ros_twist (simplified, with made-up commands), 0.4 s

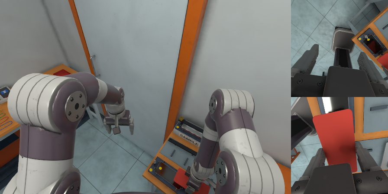R 246 -208 124, 0 -2 -100, 86 -51 1, 72. L 391 137 325, 0 0 -100, 0 -100 0, 94. Base. Camera 25 4 900, 72 4 -69, 5 -100 0

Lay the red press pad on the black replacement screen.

right_twist: {linear: {x: 0.121, y: 0.170, z: -0.008}, angular: {x: 0.01, y: 0.00, z: -0.10}}
right_gripper: {position: 0.064}
left_twist: {linear: {x: -0.001, y: 0.000, z: 0.000}, angular: {x: 0.00, y: 0.00, z: 0.00}}
left_gripper: {position: 0.094}
cmd_vel: {linear: {x: 0.000, y: 0.000}, angular: {z: 0.000}}
